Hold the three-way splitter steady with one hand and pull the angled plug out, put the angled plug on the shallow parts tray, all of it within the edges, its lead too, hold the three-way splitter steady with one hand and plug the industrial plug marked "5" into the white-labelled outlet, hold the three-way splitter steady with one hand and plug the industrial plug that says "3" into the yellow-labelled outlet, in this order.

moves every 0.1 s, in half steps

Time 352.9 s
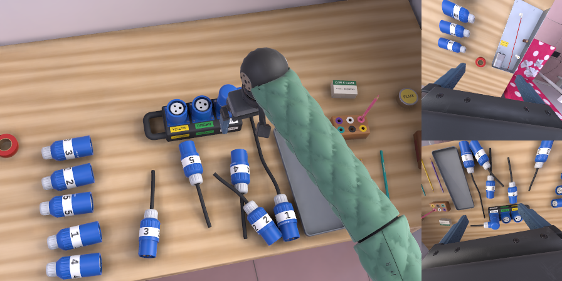C567 R539762377500600500404500471110e598717264 L377764365500600500404500471110e281727284

R498496496500500500492 L499498497500500500460
R497500498504490500500 L511504502501490498460
R492508502512476500500 L527516510501472494460
R485518509521456501500 L553532521500448488460
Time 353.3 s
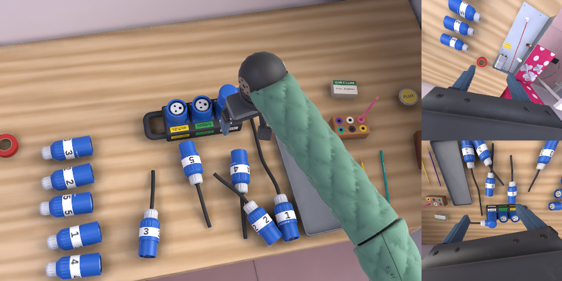C567 R538764377500600505409502459102e599719264 L381767366503600501409503458070e282728285

R479526515528438501500 L579548532498426485460
R475532518535428496500 L595556537496414483466
R474534519540422492500 L601560541494408480500e564530549
R473530517538426488500 L594554539494412480500e560530544
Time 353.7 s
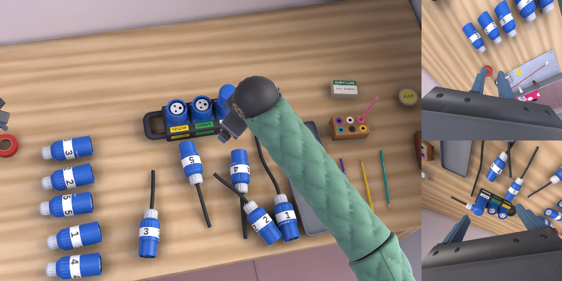C567 R533771382494596529441520421102e604741263 L401779375515599502452509413026e292733294

R474524512535436484500 L582548531491420480500e554532538
R474522512534442483500e497626512 L577546528490426482500e555534536
R474528515537438478500e493620507 L582550534486422480500
R474530515541434471500 L594554539483414478500
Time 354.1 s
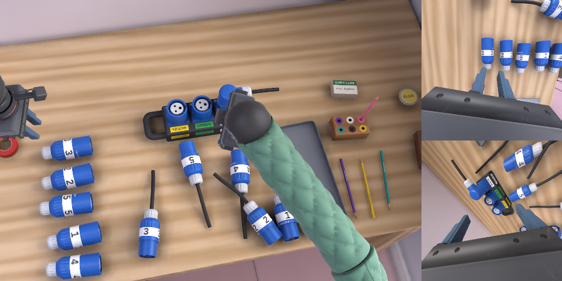C567 R528777386489587549485547413102e605772265 L418790383526596504508502400026e303739300

R473530517544434466500 L600558540477412476500
R471530517547434461500 L601560541475410475500
R470530519549438455500 L601560541471410475500
R471528517548442452500 L600558540469412474500
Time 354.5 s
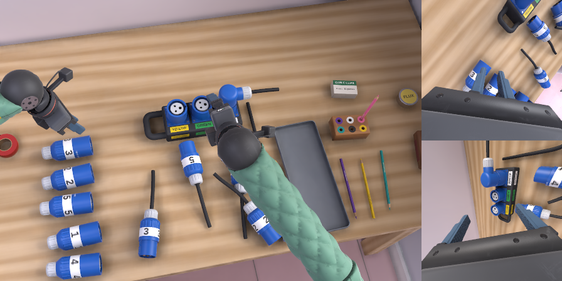C567 R523783390485573567533568434102e602794262 L437802391537593506559481422026e317748308

R471526517550446449500 L600558540467414473500
R472526515550450446500 L597556541465414474500
R470526514552454443500 L598556539460416473500
R472526515551458440500 L594552539460424473500
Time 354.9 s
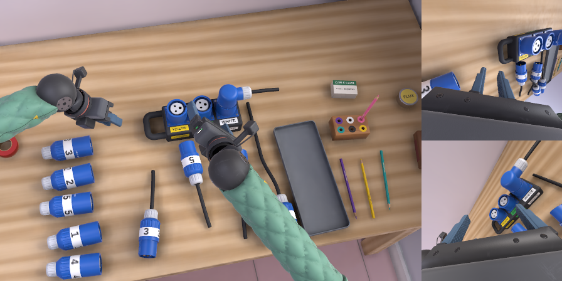C567 R516790395481549585580558484102e601803256 L460816401551586509586450485026e333758313

R472528515552464438500 L575544530467438477500
R473524514550470442500 L550528521476458485500
R479516508540478454500 L523510509488478493500
R483510504528486466500
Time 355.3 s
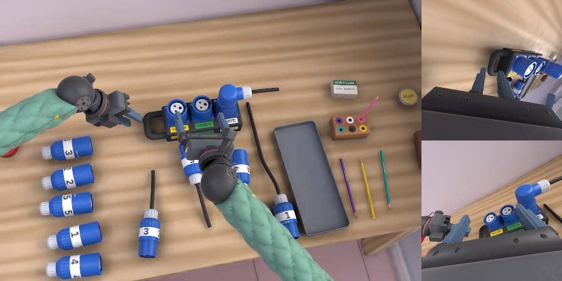C567 R512795398478530593595527514102e602805251 L469822405556582510581443515026e344764315

R490504501516492482500 L499496497
R497500498506498494500
hold
hold
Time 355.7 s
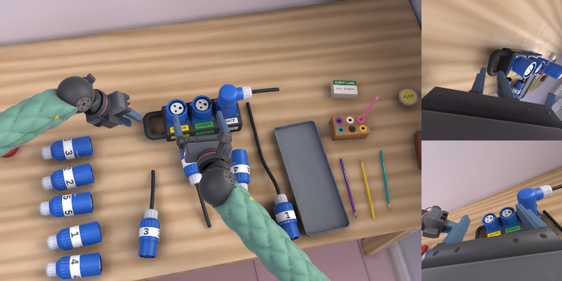C567 R511796398478525594597517518102e602806250 L470822405556582510581443515026e344764315

R499494497 L499496497
hold
hold
R499492494 L497492493
R499490494
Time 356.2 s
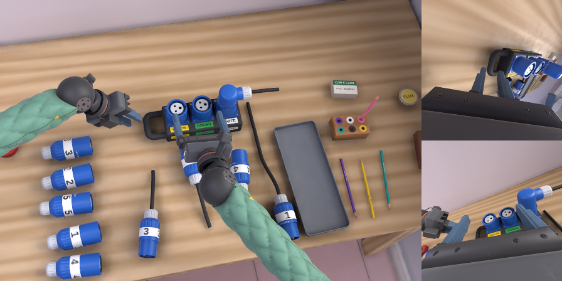C567 R511796398478525594597517518102e602806251 L470822405556582510581443515026e344764315

hold
hold
hold
L512514500
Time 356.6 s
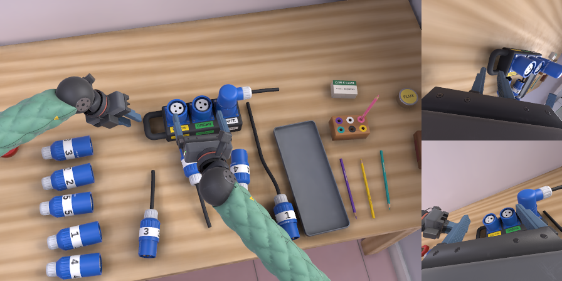C567 R511795398478525594597517518102e602806251 L470821405556582510581443515026e343764315

L522532502
L531544500
L528540503503498499500
L527538502
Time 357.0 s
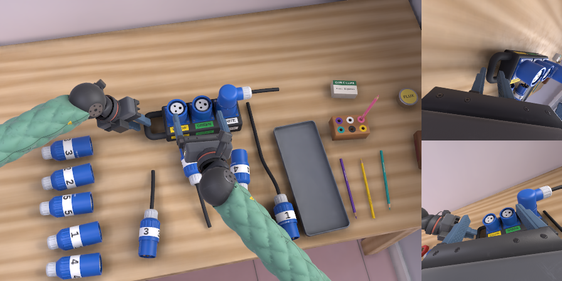C567 R511796398478525594597518518102e602806251 L476831406556582511580442515026e350769316

L521530501
L510514499500500500500
hold
L498496499
hold
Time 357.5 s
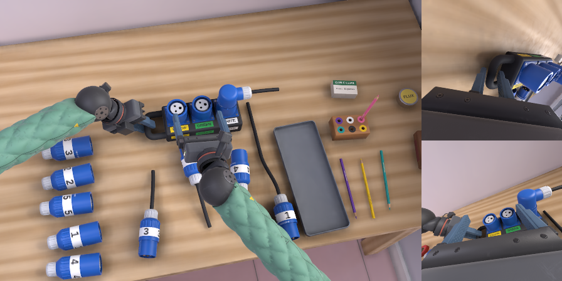C567 R511795398478525594597517518102e602806251 L478834406556582511580442515026e353772316

R498496499 L499496497500500500474
hold
hold
hold
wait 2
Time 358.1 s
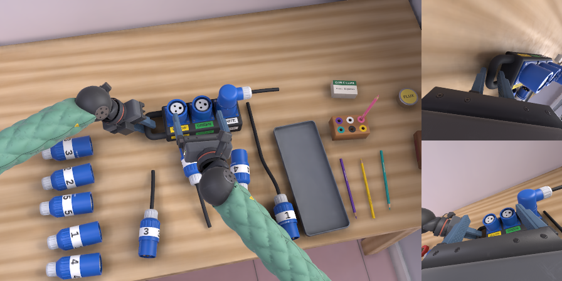C567 R511795398478525594597517518102e602806251 L478834406556582511580443515026e353772316

hold
hold
L497494498
L479496499
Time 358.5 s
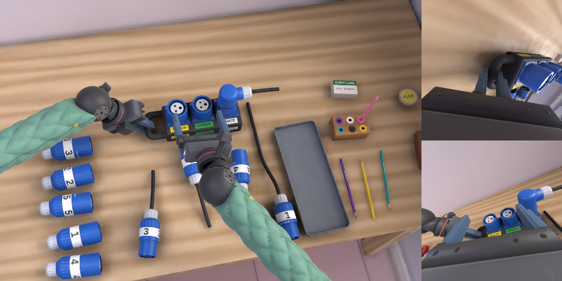C567 R511795398478525594597517518102e602806251 L478834406557582511580442515018e353772316

L461496499
L438498502500498504500
L425496503499498506500
L422498504
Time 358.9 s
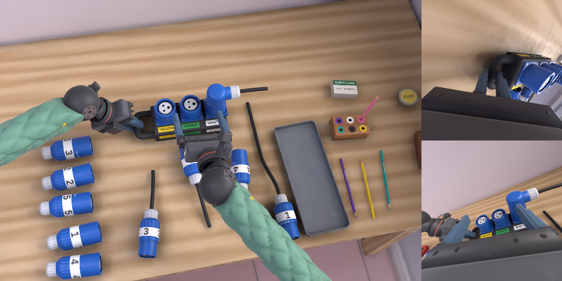C567 R511795398478525594597517518102e602805251 L469834407556582511581443514017e345772315

R500496496 L422498504498496503500
R500496496 L423500502498496503500e467498496
L424500505
L432500503498496503500
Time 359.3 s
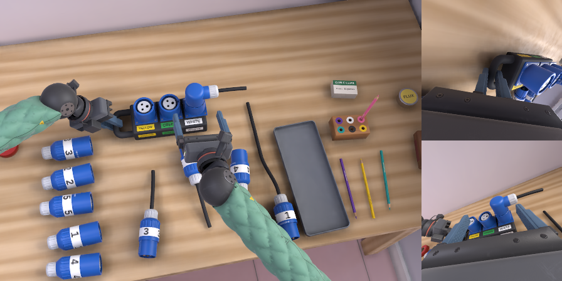C567 R511795398478525594597517518102e602806251 L454834407554583511582445514017e334770313

L447500503
L468500502
hold
L494502499
